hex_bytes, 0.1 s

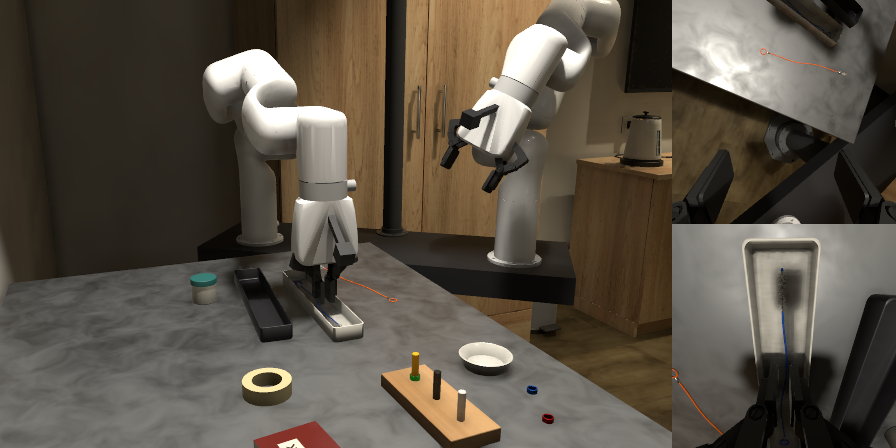R -20 350 948, 0 100 0, -94 0 -34, 10. L 240 193 1113, -48 88 -3, -66 -34 68, 89. Camera 399, 0 25 97, 100 0 0

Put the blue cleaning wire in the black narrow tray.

80080281D800800800E37800800800800800800000
